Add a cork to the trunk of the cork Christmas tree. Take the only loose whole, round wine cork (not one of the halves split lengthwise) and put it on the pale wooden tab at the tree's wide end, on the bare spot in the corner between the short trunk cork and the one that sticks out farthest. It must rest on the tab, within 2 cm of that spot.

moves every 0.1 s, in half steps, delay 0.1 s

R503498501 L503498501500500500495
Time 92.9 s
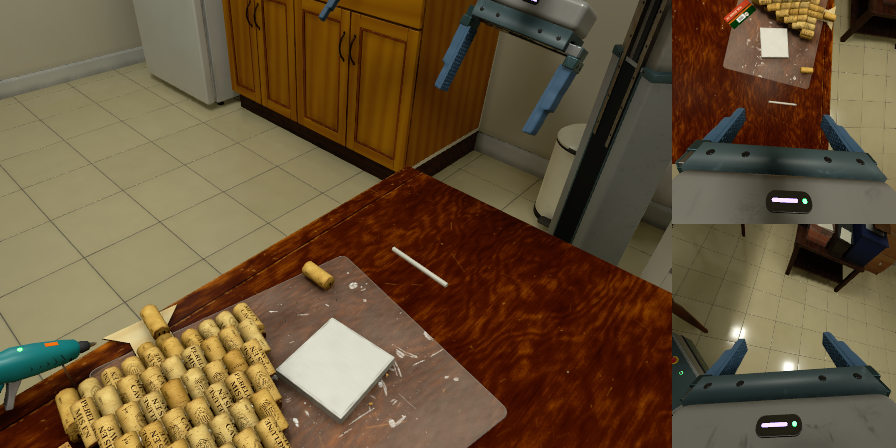C538 R478578543446573458419468549110e594563573 L540562379463590477432491572110e631516336

L491510500
L472528497501498502486
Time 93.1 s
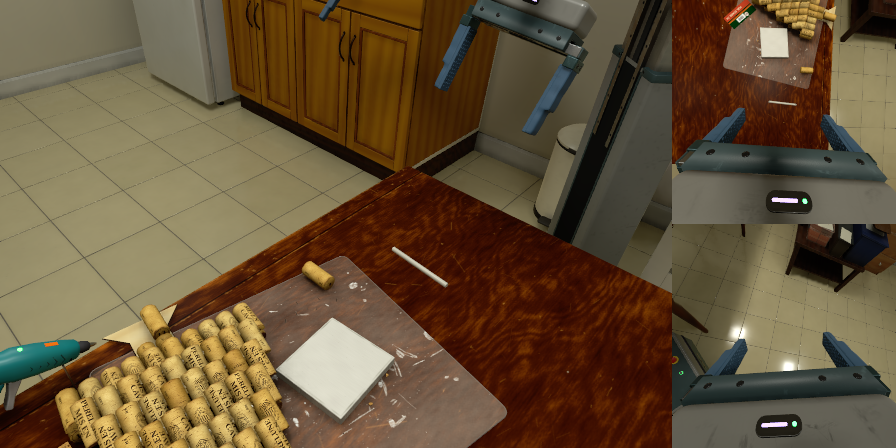C538 R478578543446573458419468549110e594563573 L540562379463590477432491572110e632516336

L445556493500498504500
R501498502 L420582491501496506492
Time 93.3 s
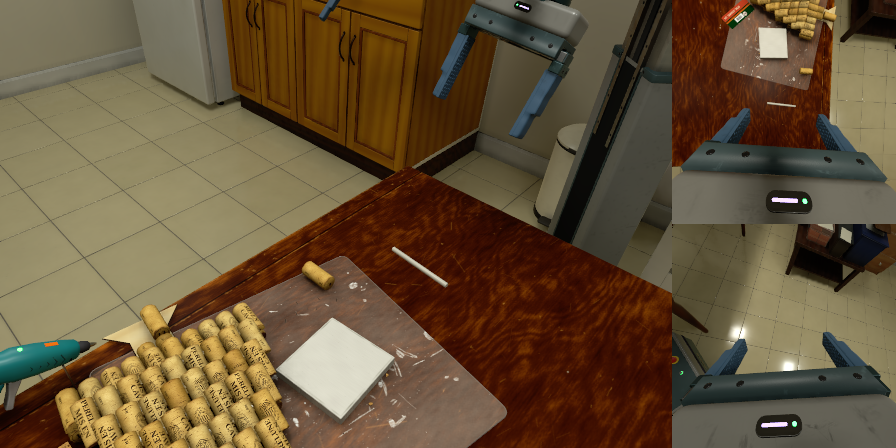C538 R478578542446573458419468549110e594563573 L538565379463590477431490572096e632520339

L401600493498496505500
L392610497495494504491
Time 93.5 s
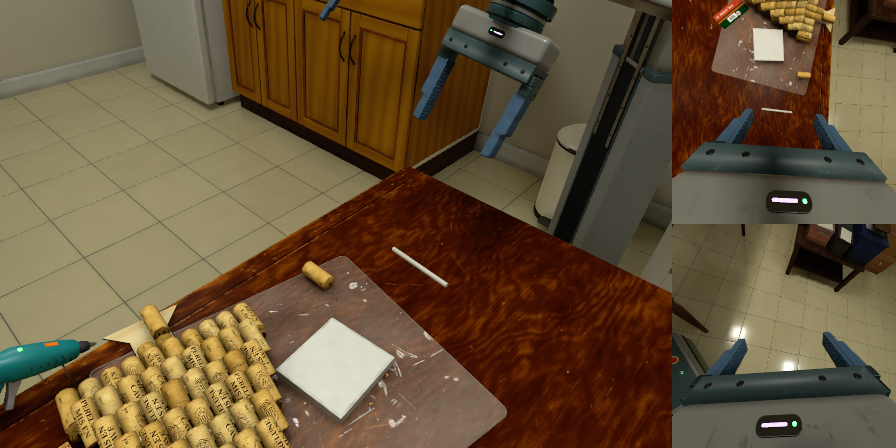C538 R478578542446573458419468549110e594563573 L531572378462589477431489571088e633533349

L389612500490494502500
L390614502488496498494
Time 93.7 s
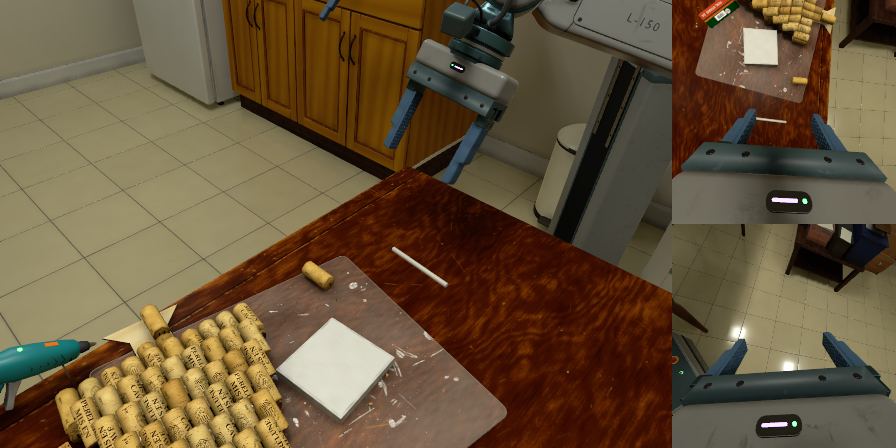C538 R478578543446573458419468549110e594563573 L521582377461589475430489570079e629547363

L398606501485496496500
L412594499487498495497
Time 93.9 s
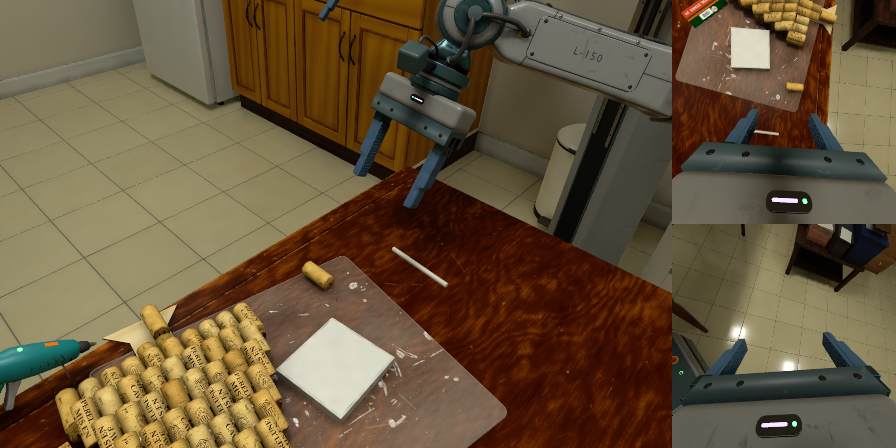C538 R478578543446573458419468549110e594563573 L512591377463588471429492569073e623557377

L431574497487498495500
L452556495489498496500
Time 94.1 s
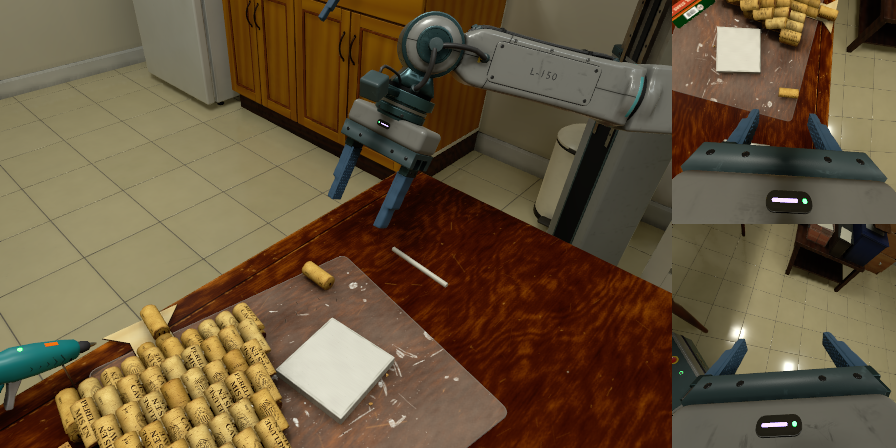C538 R478578543446573458419468549110e594563573 L505599377465588468428496569070e615562388

L472534495
L487516495
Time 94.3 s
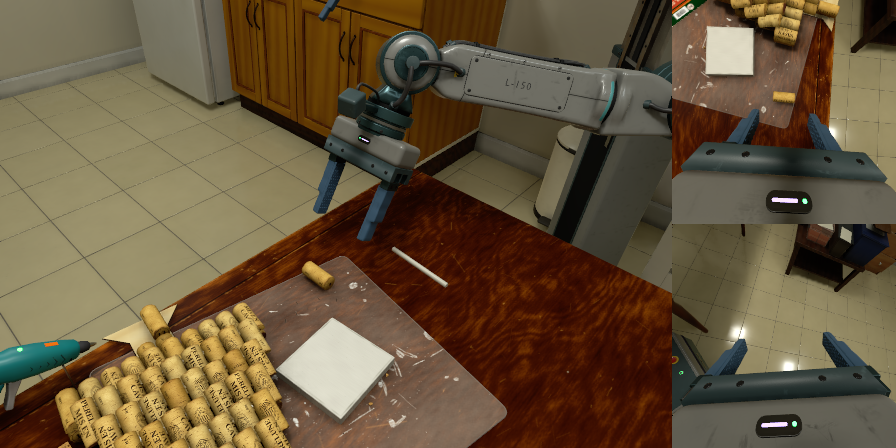C538 R478578543446573458419468549110e594563573 L500604377466587465427499569070e610564393

hold
hold
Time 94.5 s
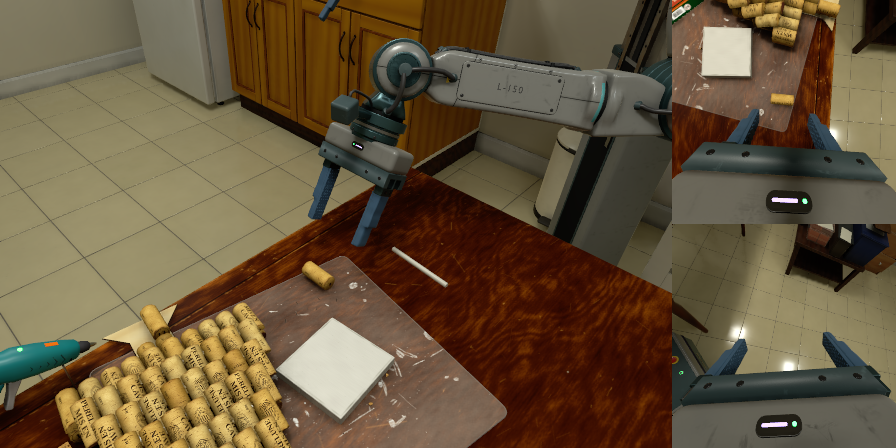C538 R478578543446573458419468549110e594563573 L499605377466587464427500569070e608564394

hold
hold
hold
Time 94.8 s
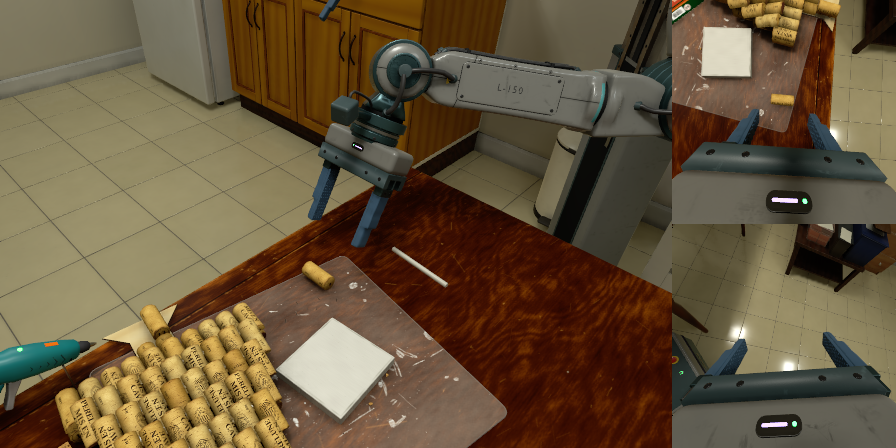C538 R478578543446573458419468549110e594563573 L499606376466587464427500569070e608564394

L502496499
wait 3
L495508489500500500490
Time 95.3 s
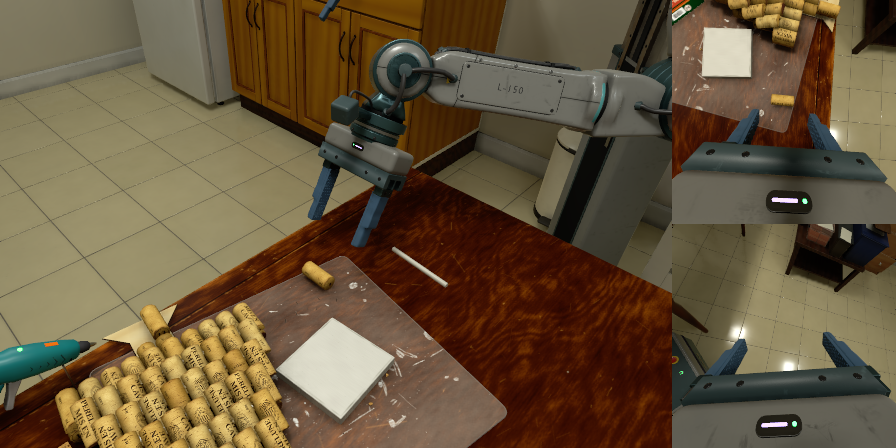C538 R478578543446573458419468549110e594563573 L499605376466587464427500569070e608564394

L487522480
L480536469
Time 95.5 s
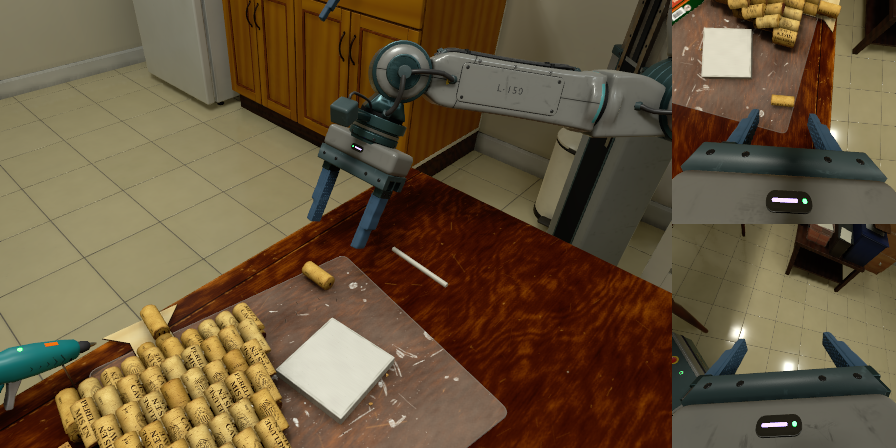C538 R478578543446573458419468549110e594563573 L499606375466587464427500569070e608564394

L478546468
L479546472
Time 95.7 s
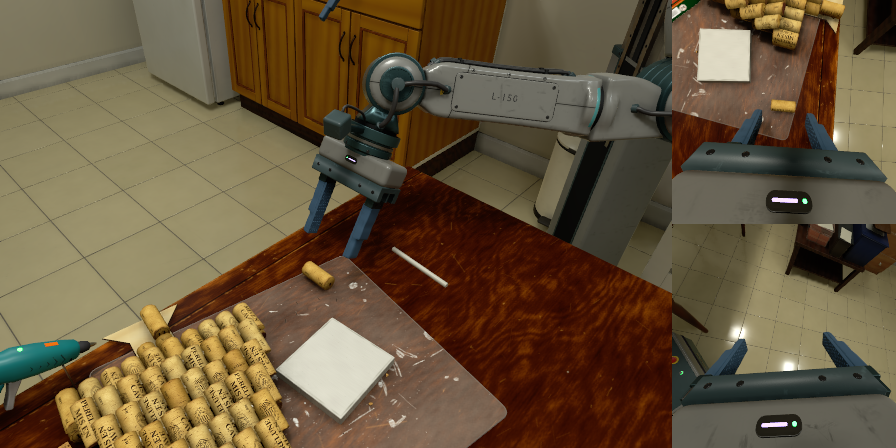C538 R478578543446573458419468549110e594563573 L497610373466587464427500569060e607564393

L484540479
L489528485
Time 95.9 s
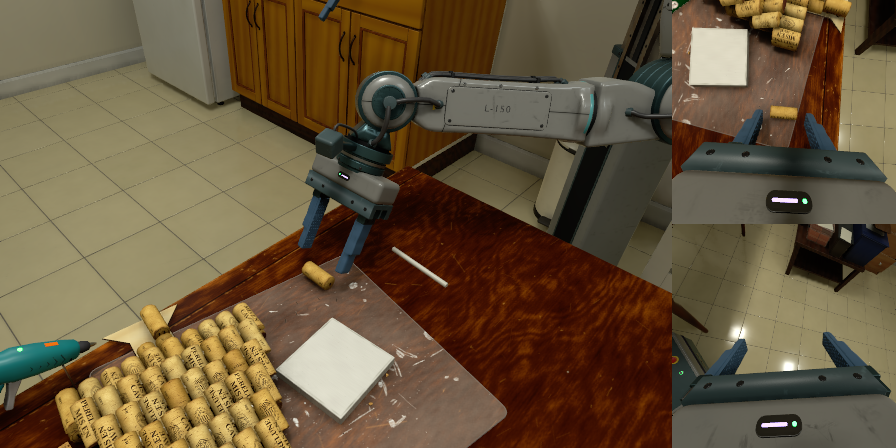C538 R478578543446573458419468549110e594563573 L495613371466587464427500569060e605563392

L496518491
L498508494
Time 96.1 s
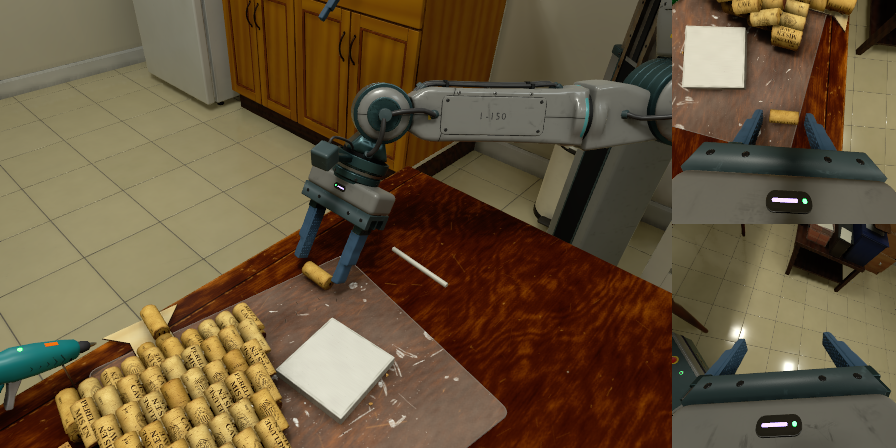C538 R478578543446573458419468549110e594563573 L494616369466587464427500569060e603563392

hold
hold
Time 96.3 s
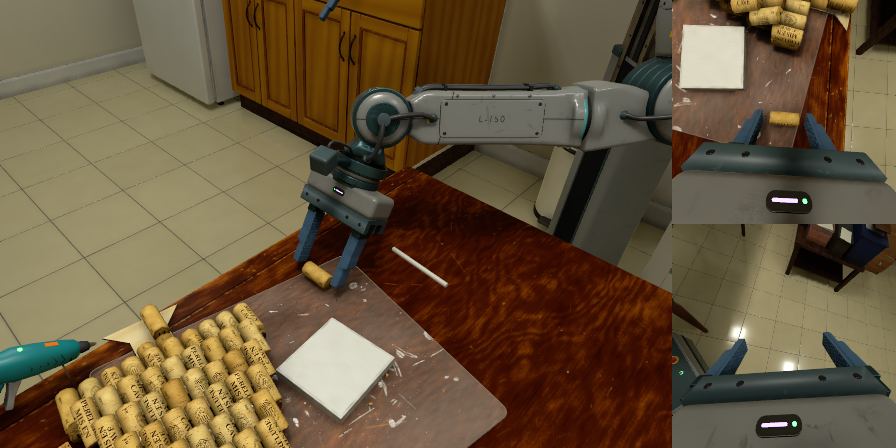C538 R478578543446573458419468549110e594563573 L494617369466587464427500569060e603563392

hold
L501500502500502500496
L501502502500502500475
hold
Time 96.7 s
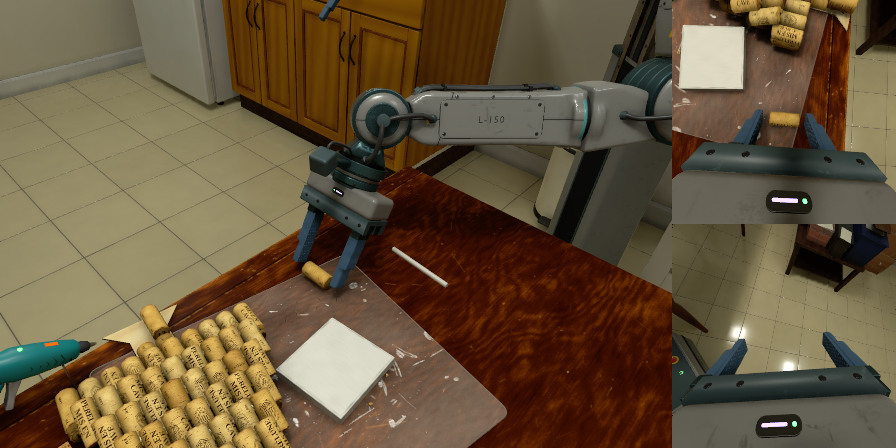C538 R478578543446573458419468549110e594563573 L494617369466587464427500569060e603563392

hold
hold
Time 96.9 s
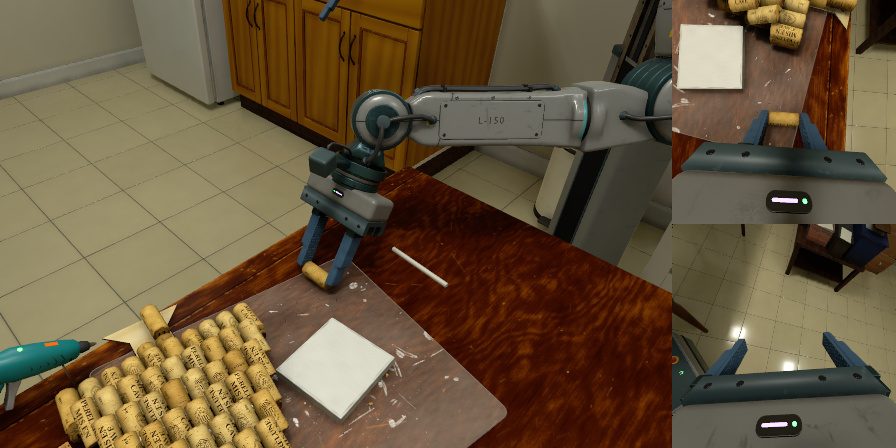C538 R478578543446573458419468549110e594563573 L494618369466587465428500569043e603563392

L500496500
L495478498
L484458494498502501500
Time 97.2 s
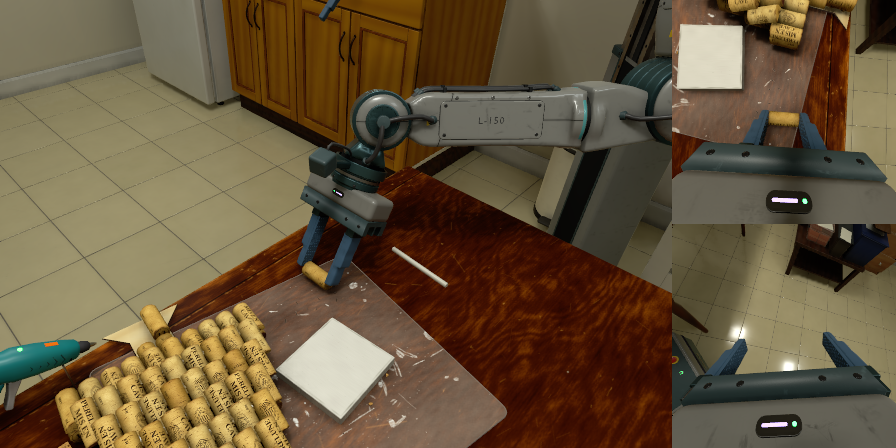C538 R478578543446573458419468549110e594563573 L494618369466587465428500569043e603563392

L462436482496506502500
L437426471497508503500
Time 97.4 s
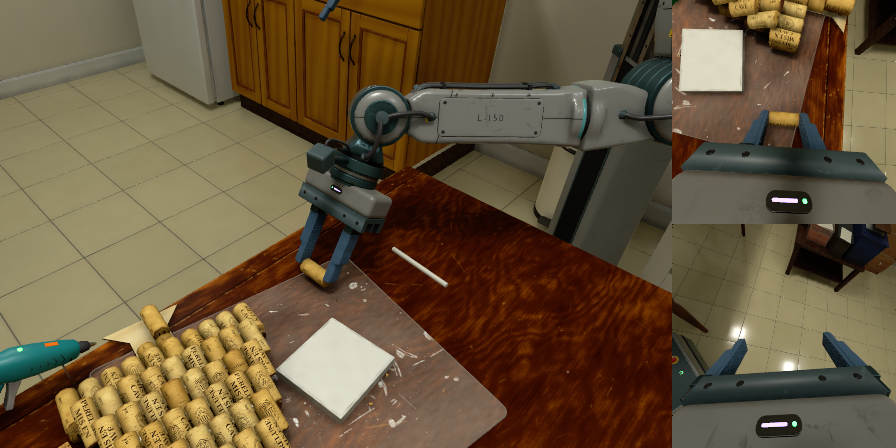C538 R478578543446573458419468549110e594563573 L493615369466587464428500569043e602563392

L410430458497510503500
L391440449497510503500
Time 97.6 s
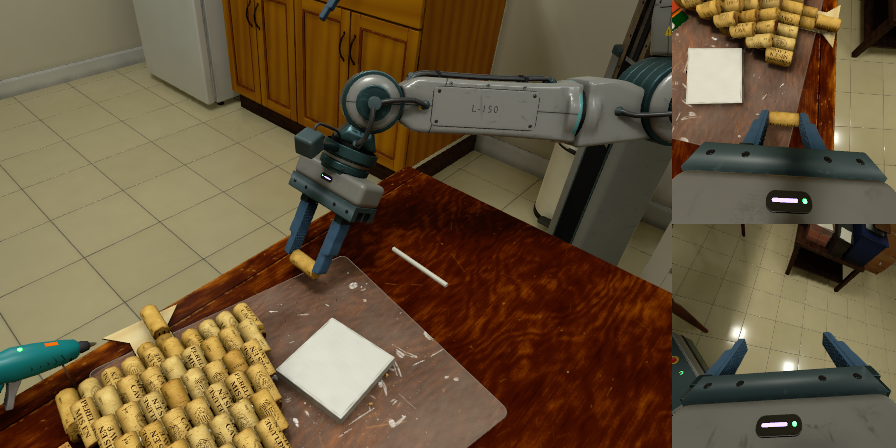C538 R478578543446573458419468549110e594563573 L490611367465586464429500571043e598562390

L378454444495512504500
L372468442496512506500
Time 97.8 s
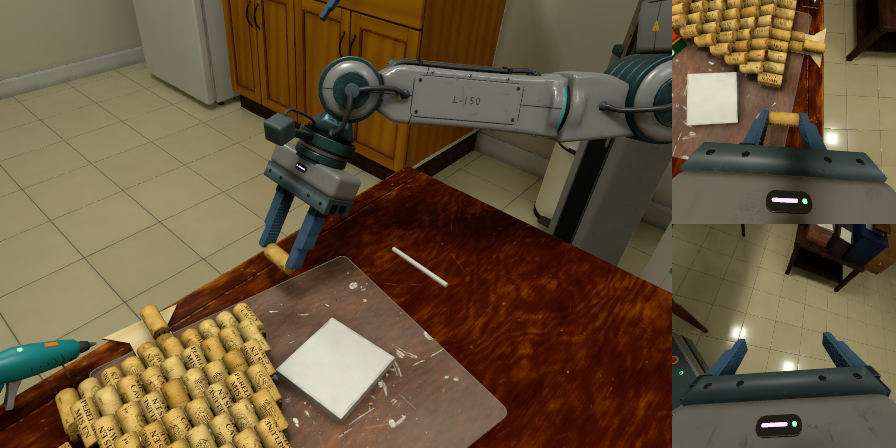C538 R478578543446573458419468549110e594563573 L479604363463586465432500573043e590560387

L370482441496512506500
L372492440496510506500
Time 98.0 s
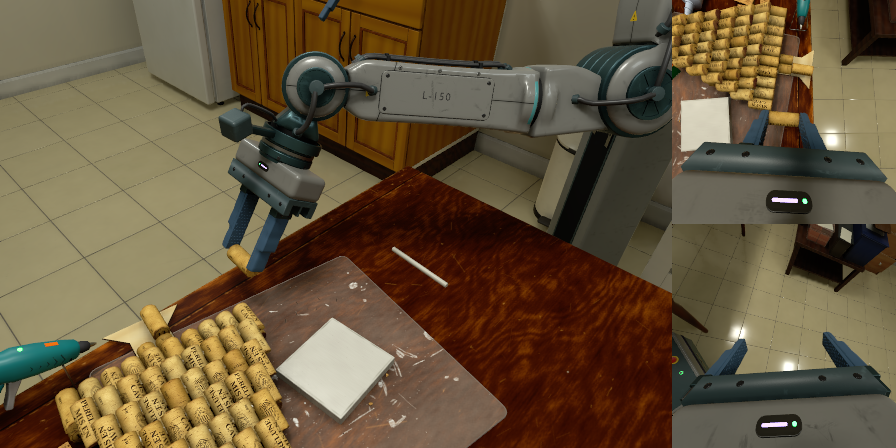C538 R478578543446573458419468549110e594563573 L468602358460585465434500575043e581557386

L383504446496510506500
L399512454495508504500
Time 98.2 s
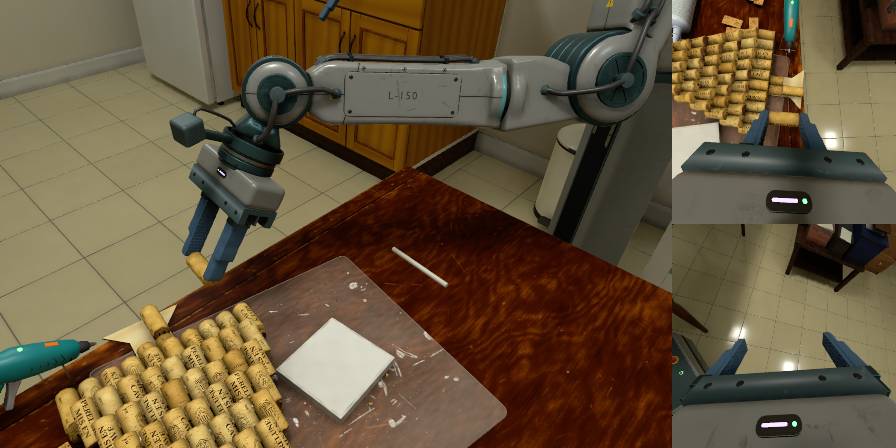C538 R478578543446573458419468549110e594563573 L457601353458584466437500577043e570553386

L425518467497506503500
L449518478497504503500
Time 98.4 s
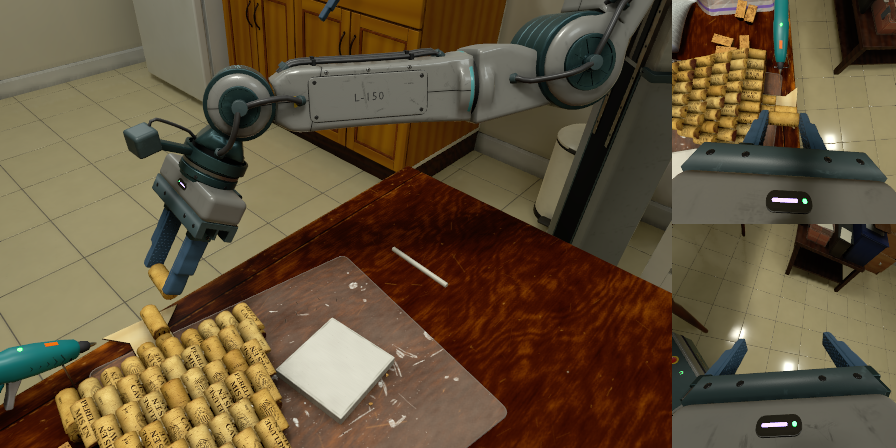C538 R478578543446573458419468549110e594563573 L448602348456583466439500579043e561548386

L474514490499504503500
hold
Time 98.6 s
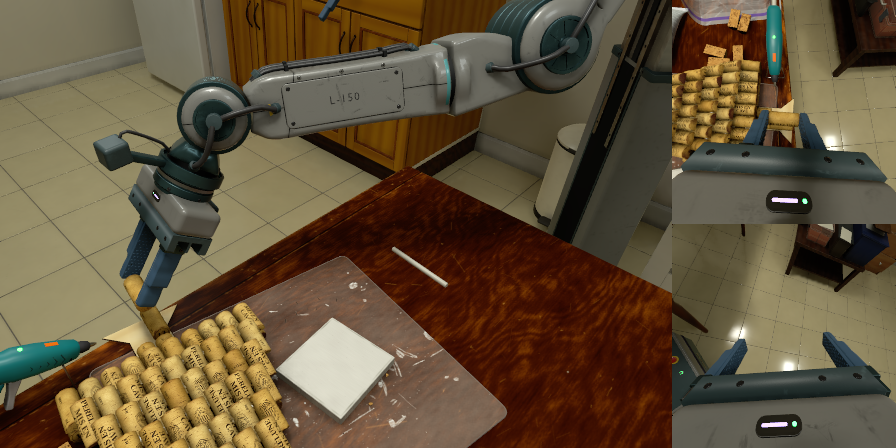C538 R478578543446573458419468549110e594563573 L443604346455583466440500580043e554544387

hold
hold
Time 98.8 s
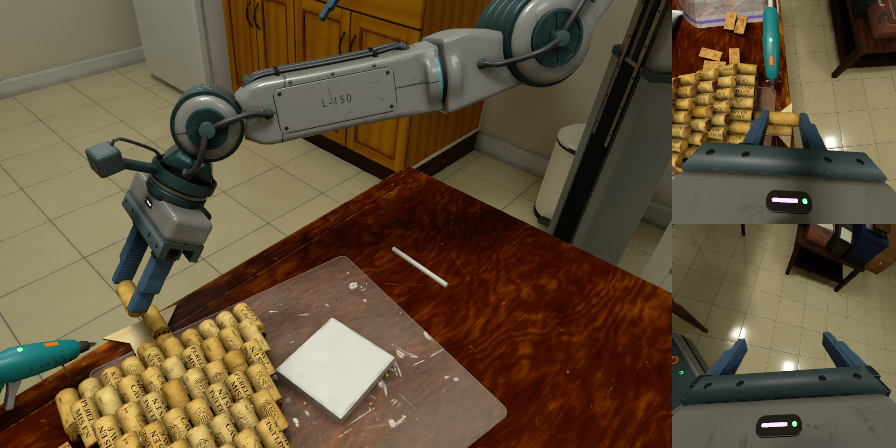C538 R478578543446573458419468549110e594563573 L441605345454582466441500580043e553543387

hold
hold
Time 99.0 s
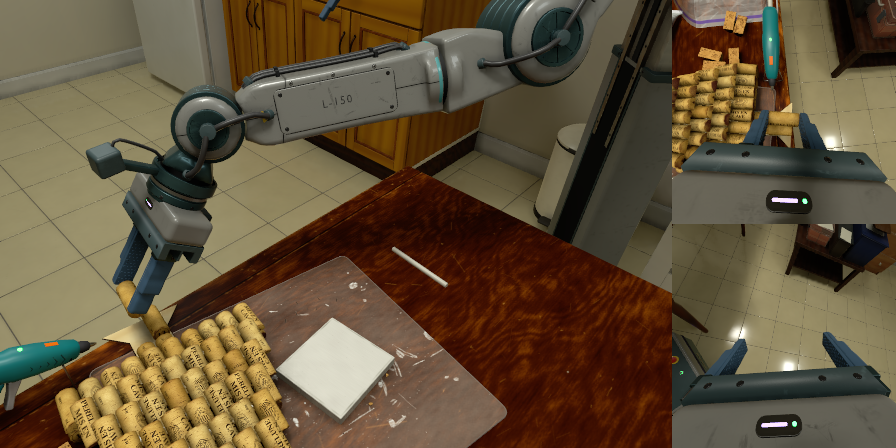C538 R478578543446573458419468549110e594563573 L441605345454582466441500581043e553543387

hold
L498508496500498500500
L496520491
L495534489500498500500
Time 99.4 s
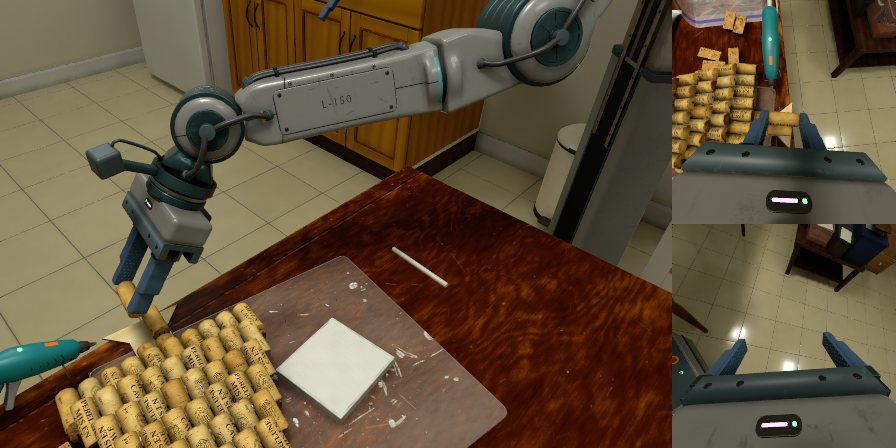C538 R478578543446573458419468549110e594563573 L441606345454582466441500580043e552543387

L499544492500498500500
L501544497
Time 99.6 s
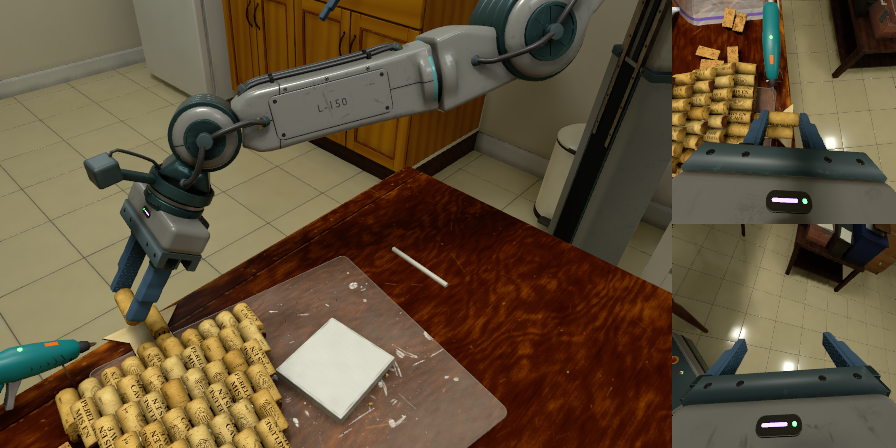C538 R478578543446573458419468549110e594563573 L440608344455582466440500580043e550541388

L502536499
L503524501
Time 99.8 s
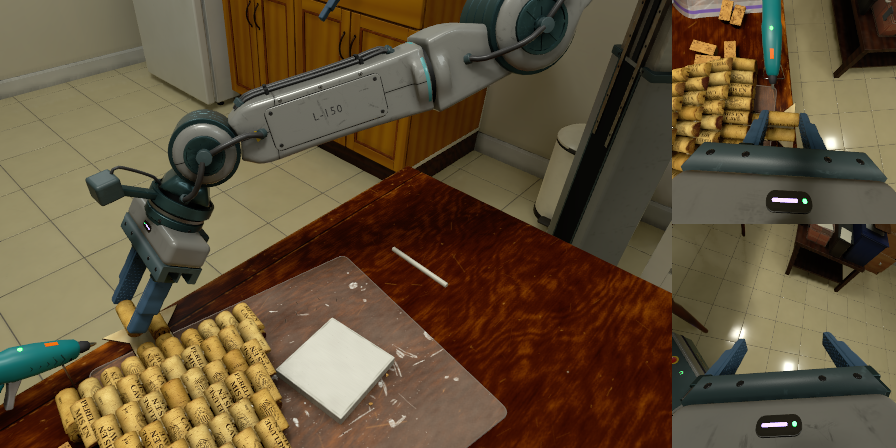C538 R478578543446573458419468549110e594563573 L440612344455582466440500580043e548540388

L503514501
L504508500
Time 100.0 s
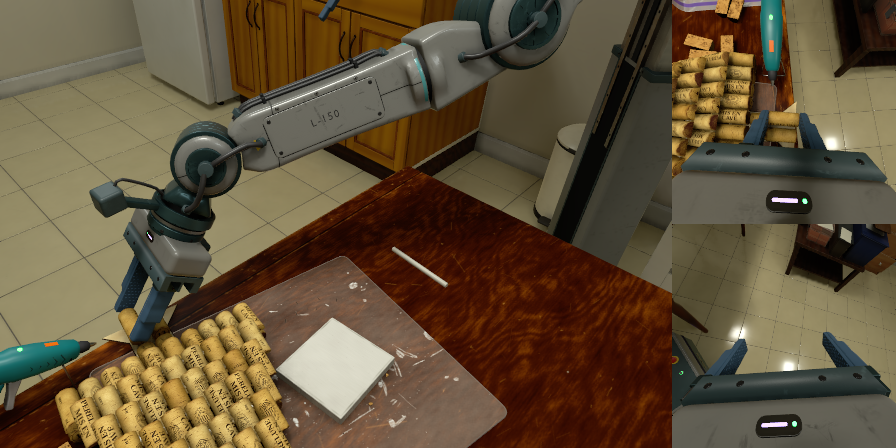C538 R478578543446573458419468549110e594563573 L440615343455582466440500580043e546539389

L504504500
hold
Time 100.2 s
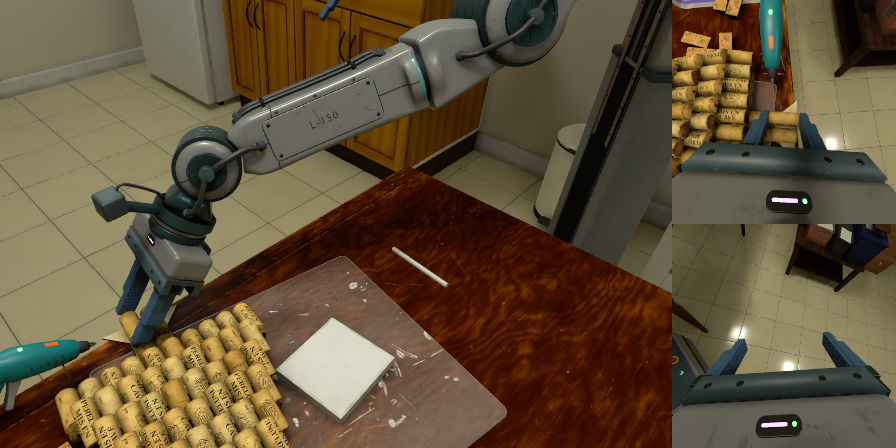C538 R478578543446573458419468549110e594563573 L440616344455582466440500580043e545538389

hold
hold
hold
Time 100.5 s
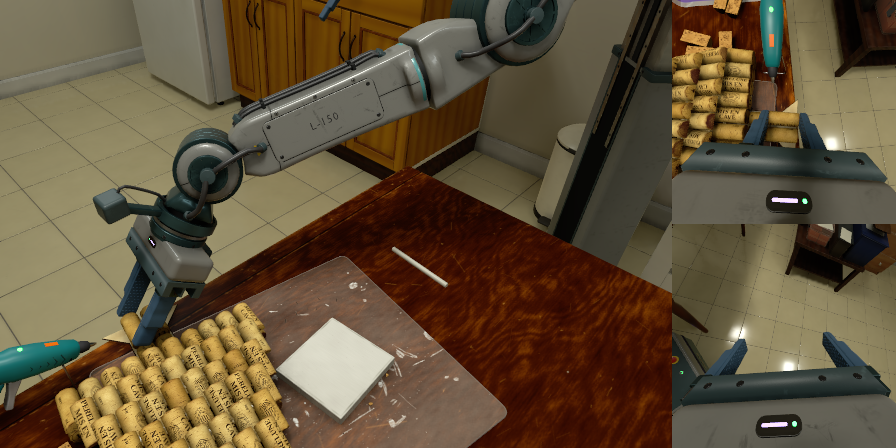C538 R478578543446573458419468549110e594563573 L440617343455582466440500580043e545538389

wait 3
L503498503500500500510
L503498503500500500508
hold
hold
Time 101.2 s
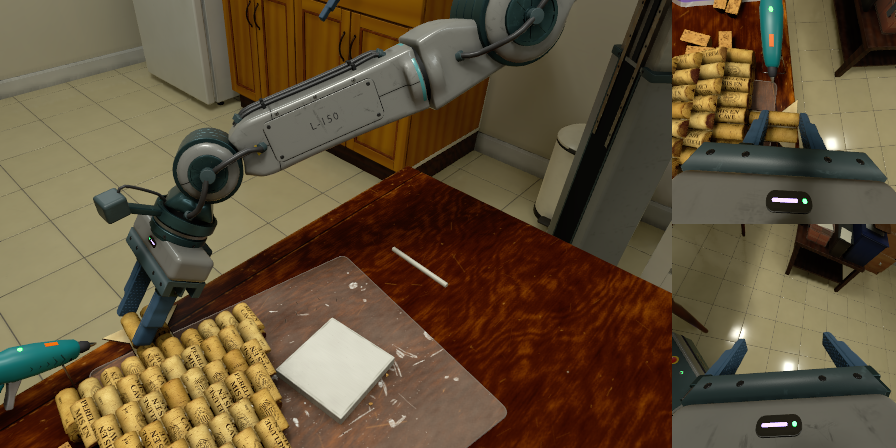C538 R478578543446573458419468549110e594563573 L440617344455582466440500580046e545538389

hold
hold
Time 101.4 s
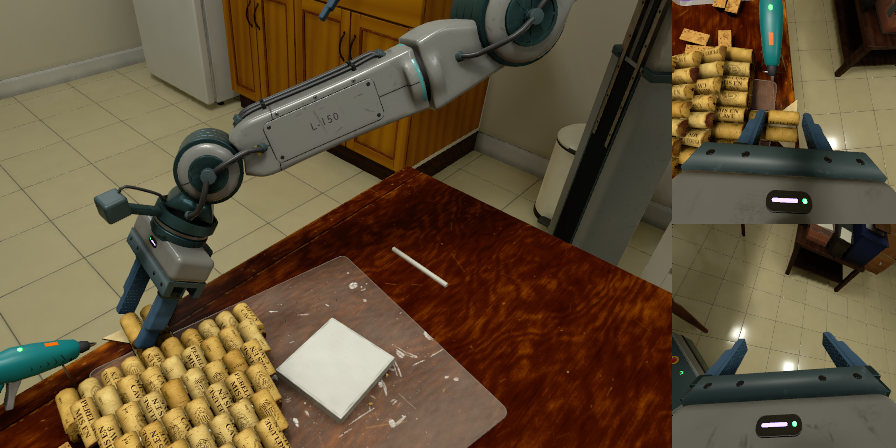C538 R478578543446573458419468549110e594563573 L440617344455582466440500580051e545538389

L503490501
L506480504
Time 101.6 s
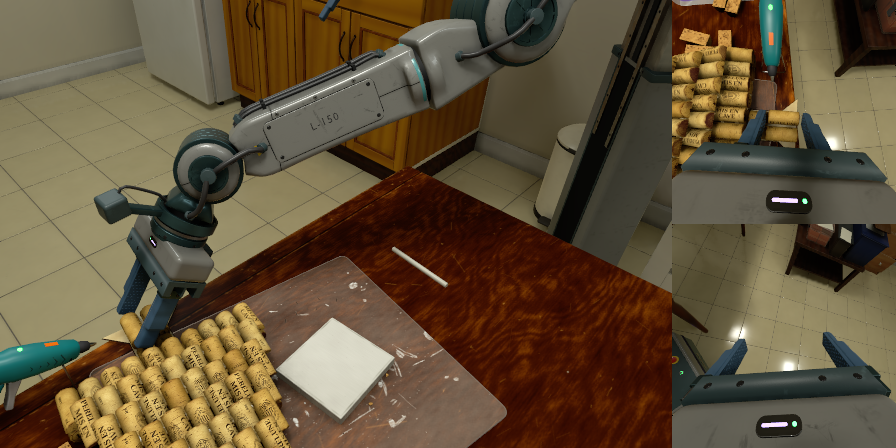C538 R478578543446573458419468549110e594563573 L440617344455582466440500580051e545538389

L512462508
L521442513
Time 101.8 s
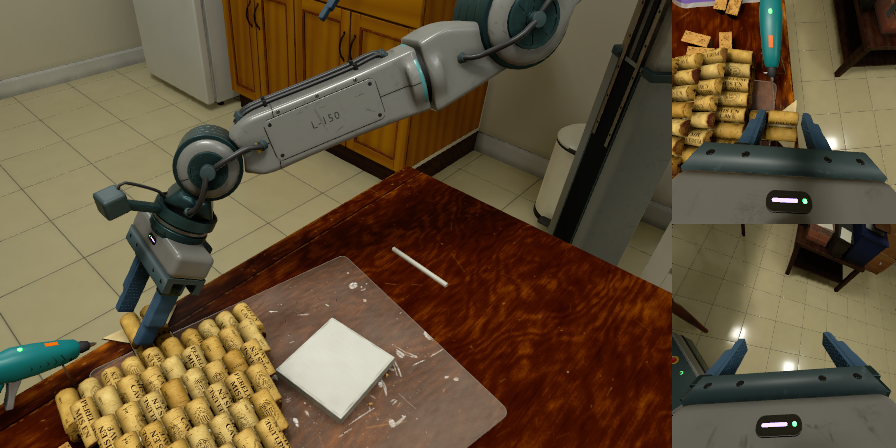C538 R478578543446573458419468549110e594563573 L440616344455582466440500580051e546539389

L528418519500500500511
L535400524
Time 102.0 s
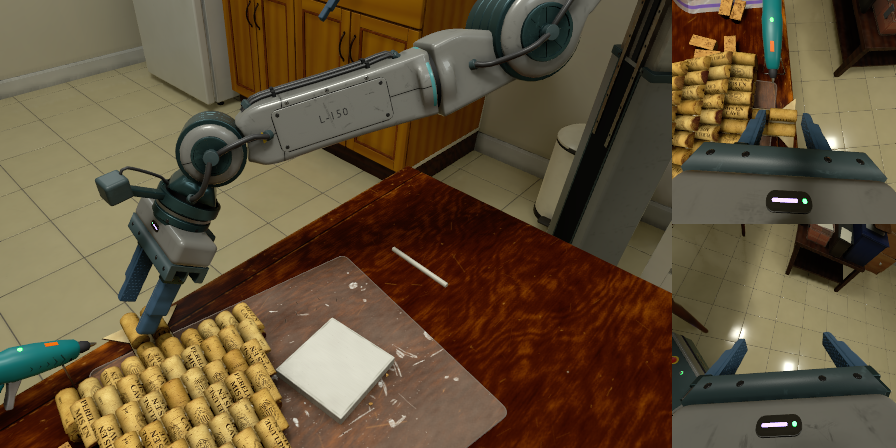C538 R478578543446573458419468549110e594563573 L442611345455582466440500580051e550542388

L535392526500500500540
L533396527500500500540
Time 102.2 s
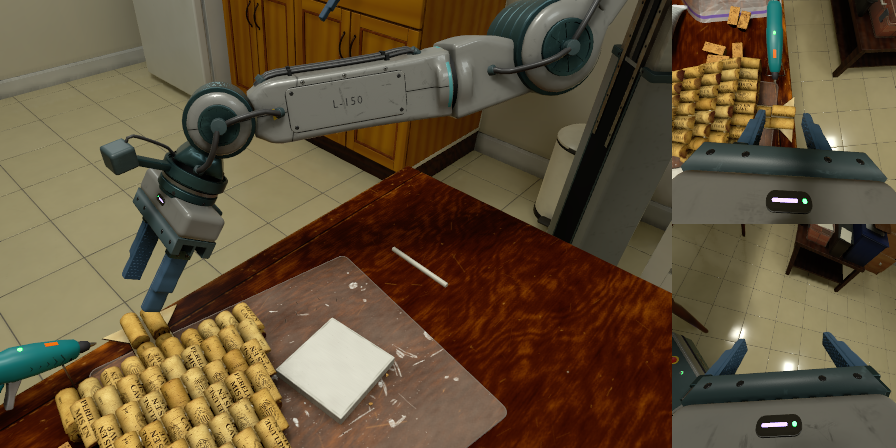C538 R478578543446573458419468549110e594563573 L444605346455582465440500580052e556546387

L529410522500500500536
L522430516
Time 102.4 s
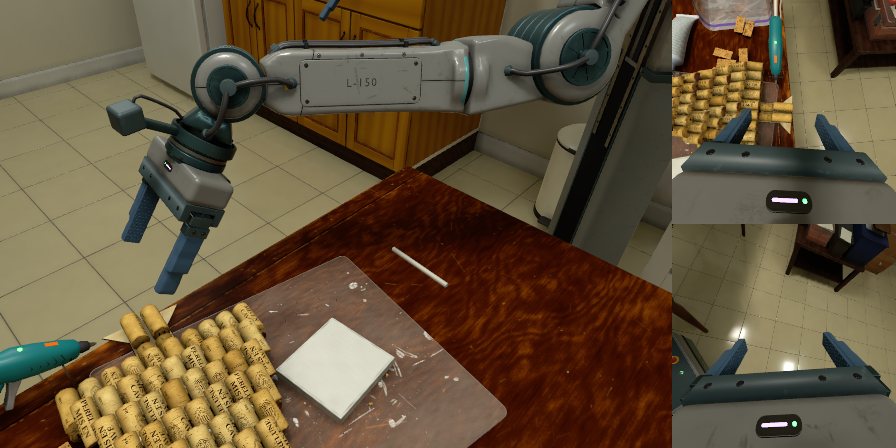C538 R478578543446573458419468549110e594563573 L447594349455582466440500580102e561548386

L516454511
hold
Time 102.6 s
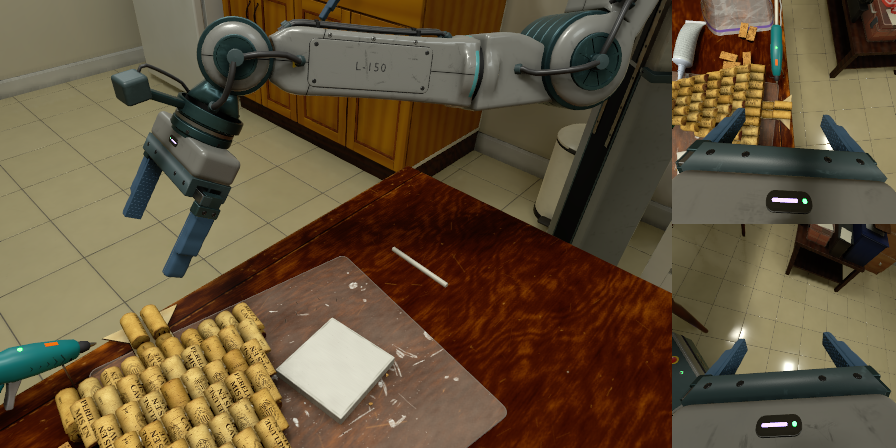C538 R478578543446573458419468549110e594563573 L449590350455582465440500580110e563549384

hold
hold
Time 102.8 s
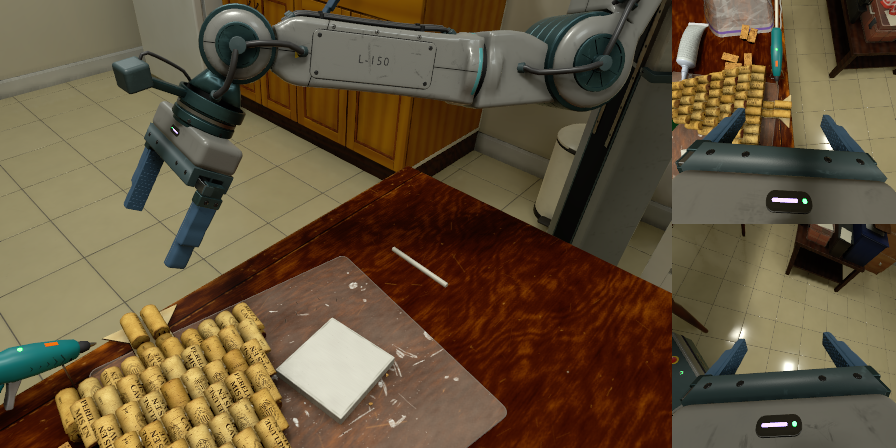C538 R478578543446573458419468549110e594563573 L450587351455582465440500580110e564549384

hold
hold
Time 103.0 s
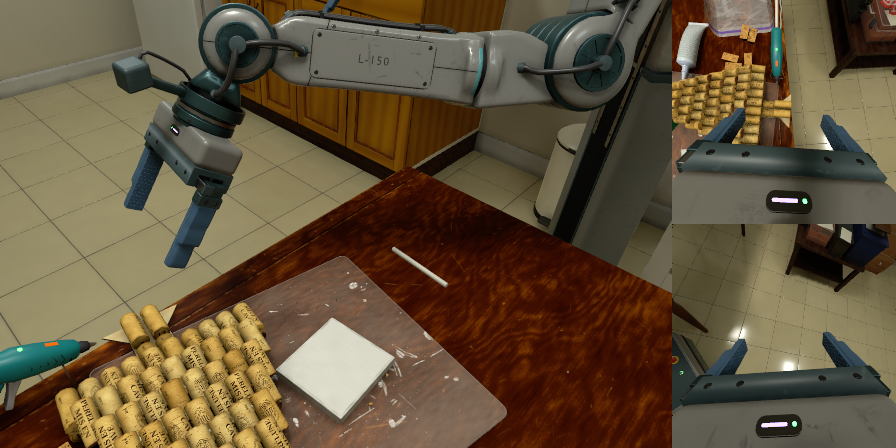C538 R478578543446573458419468549110e594563573 L450587351455582466439500580110e564549384

hold
hold
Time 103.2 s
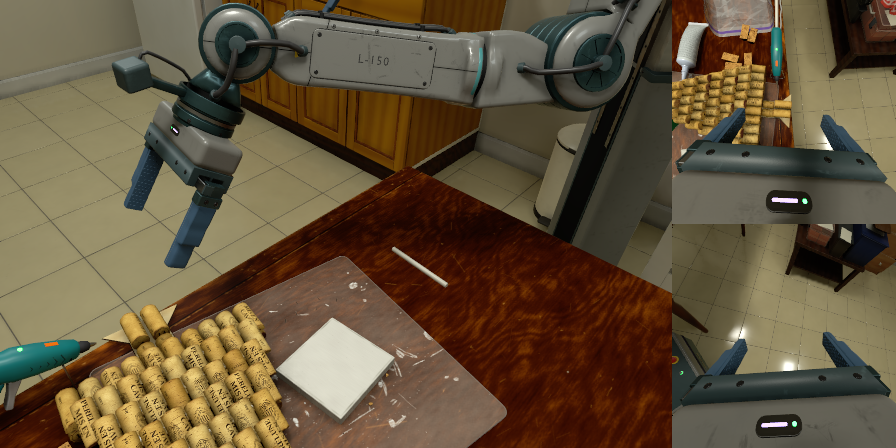C538 R478578543446573458419468549110e594563573 L450587351455582466439500580110e564549384

hold
hold
